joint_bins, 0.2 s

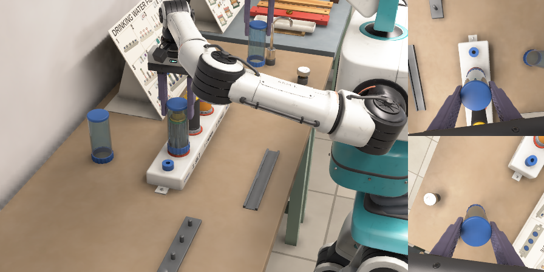R joints 114 70 -103 90 -82 99 -90, 450 -446 1034, 0 0 -100, 94 33 0, 56. L joints 106 15 -98 74 -74 90 152, 523 60 1022, 0 0 -100, 100 8 0, 56. Torso joints 370. Base. Camera 51 1238 1807, 27 -78 -56, -95 -32 0

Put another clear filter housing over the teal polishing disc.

138 109 124 130 139 130 134 91 128 128 128 128 128 128 128 91 127 128 128 128
